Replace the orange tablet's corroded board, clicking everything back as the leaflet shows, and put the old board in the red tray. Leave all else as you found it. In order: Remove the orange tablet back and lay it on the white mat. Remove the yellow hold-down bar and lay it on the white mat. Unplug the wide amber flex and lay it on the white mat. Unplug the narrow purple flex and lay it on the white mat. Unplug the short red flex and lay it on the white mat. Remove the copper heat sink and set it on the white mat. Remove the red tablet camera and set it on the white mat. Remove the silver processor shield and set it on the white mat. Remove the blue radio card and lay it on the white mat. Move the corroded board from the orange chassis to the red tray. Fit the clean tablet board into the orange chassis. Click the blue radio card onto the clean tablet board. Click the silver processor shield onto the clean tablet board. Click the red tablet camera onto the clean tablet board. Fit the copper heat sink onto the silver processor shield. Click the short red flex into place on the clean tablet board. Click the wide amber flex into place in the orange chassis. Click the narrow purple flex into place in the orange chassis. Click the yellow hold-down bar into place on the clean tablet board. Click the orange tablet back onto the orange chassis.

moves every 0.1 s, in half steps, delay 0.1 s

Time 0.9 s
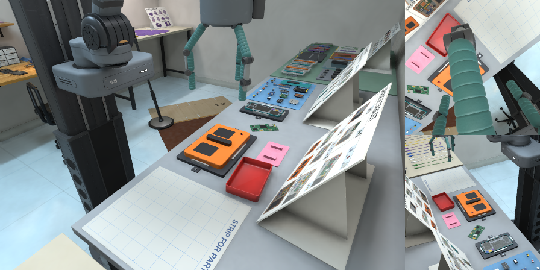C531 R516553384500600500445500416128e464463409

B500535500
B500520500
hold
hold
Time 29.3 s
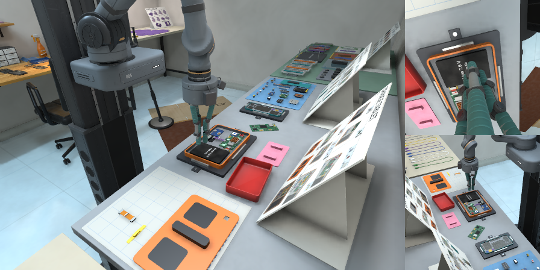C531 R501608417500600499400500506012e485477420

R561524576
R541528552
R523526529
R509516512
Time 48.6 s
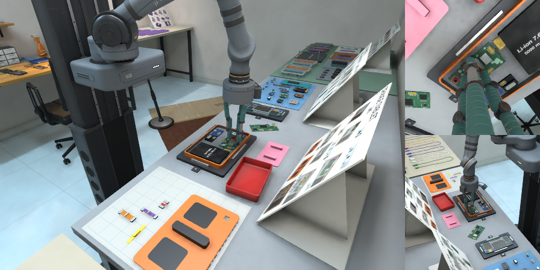C531 R530616433500600500445500417026e502490433

hold
hold
R497484497
R489470490
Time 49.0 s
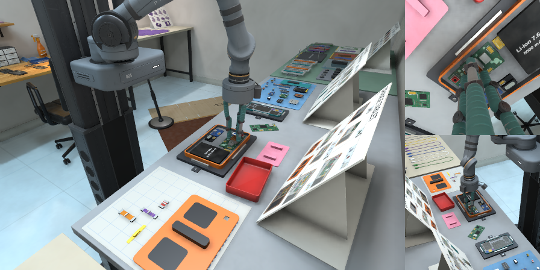C531 R530615433500600500445500417026e502490433

R464464469
R438468445
R419476426
R411484416
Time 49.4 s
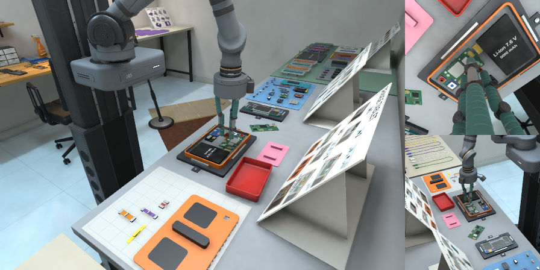C531 R520608425501600500445500417026e494483428

R408492415
R407498417500500502500
R406502415
R408506415
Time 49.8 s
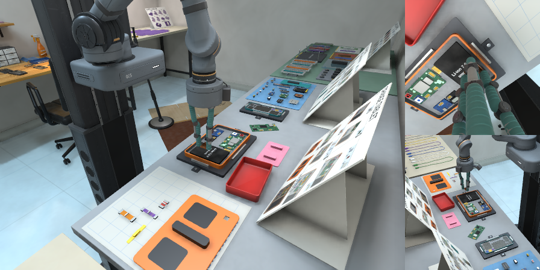C531 R501607406501600500445501417026e481478414

R408510415
R406514415e433514433
R409522417e435520433
R414530419e441524434
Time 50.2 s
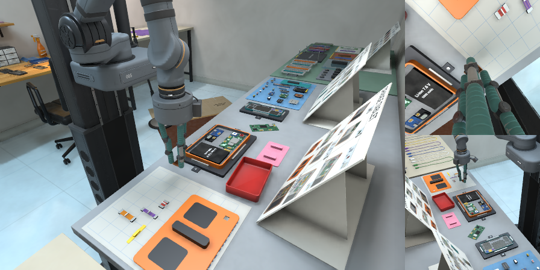C531 R481609388500600501445501417026e467479400

R424540431e454534437
R442546446e467540446
R468542468
R487534487
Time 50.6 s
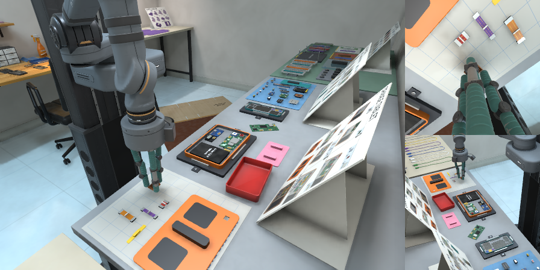C531 R466618374500600501445501417026e456486386

R497524497
R502516500
R502508500
hold
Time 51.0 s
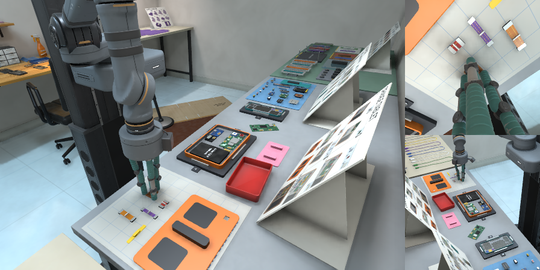C531 R465623373500600500445500417026e457491383

hold
R502502500500500500510
R502500500500500500508
hold
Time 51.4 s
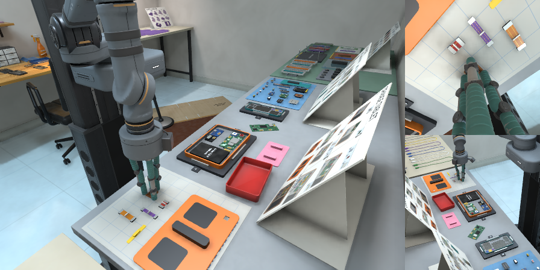C531 R465623373500600500445500417026e457491383

hold
R500498502
R500494502
R500482502
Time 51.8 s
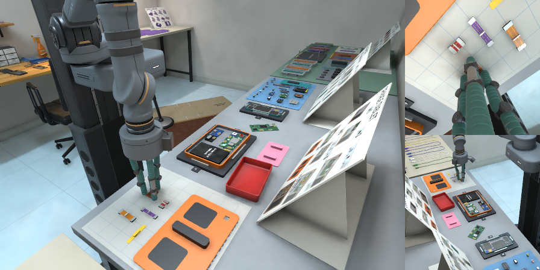C531 R465622373500600500445500417031e457491383

R503470505
R523456521500510500500
R547450542500520500500
R568456562500528500500
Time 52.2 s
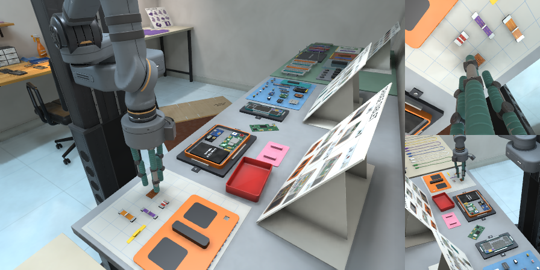C531 R469615376500600500441500419034e456485387

R579468576500532502500
R585478581502536501500
R587484582502536500500
R587488582500536500500
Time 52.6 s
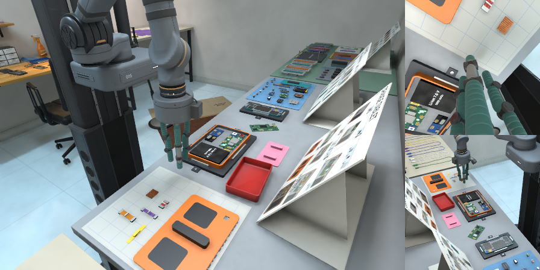C531 R486608392500600500423500436034e467479400

R587490582500538500500
R588494580500538498500
R589498582501536498500
R587500582502536500500
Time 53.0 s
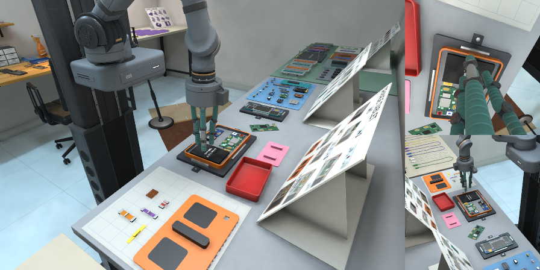C531 R504606410500600499409499460034e481478414

R589502582500538500500
R589508582500536500500
R586510580500536498500e550526558
R579514574500534498500
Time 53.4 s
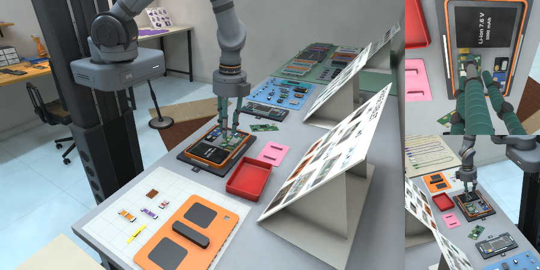C531 R523607428499600500401499486034e494481428

R568518564501528498500
R547522544501520498500
R528522524500512498500
R511514510
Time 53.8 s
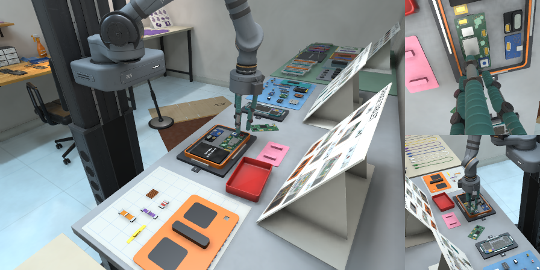C531 R536611440499600500400499505034e504487438

hold
hold
hold
R502504500502500500480
